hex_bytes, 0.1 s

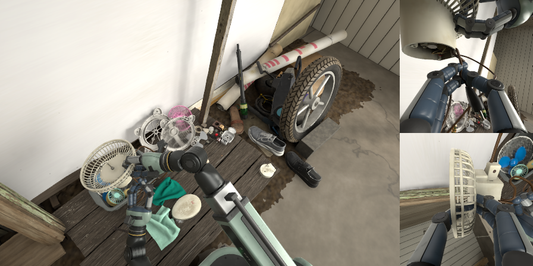R -178 734 361, -86 49 13, 49 87 -5, 0, tips 0 7 138, 12 22 149, -12 21 149. L -137 845 355, 5 -51 86, 96 -22 -18, 0, tips 0 -4 140, 12 -6 147, -12 3 143. Camera 1340, 7 82 56, 100 -8 0

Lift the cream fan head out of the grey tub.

800800800800800800FFF8008008008008008008008008007FC7F87FE800800800FFF800800800800800800800800800
